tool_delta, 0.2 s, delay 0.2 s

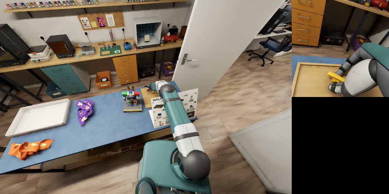R 23 863 751, -35 93 9, 27 1 96, 7, tips 15 31 124, 16 62 125, 6 44 73. Base. Head 7 53. Camera 1686, 0 80 60, 100 0 0

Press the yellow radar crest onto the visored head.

R503500492500500500493t500505499i500496499m500500497 B500500500 E500500
